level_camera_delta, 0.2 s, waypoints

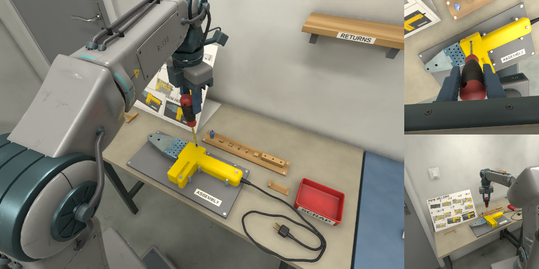R -37 351 421, 0 100 -1, 64 -1 -77, 32. Camera 567, -2 74 67, 100 3 0

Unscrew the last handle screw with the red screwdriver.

R501489499501504501491
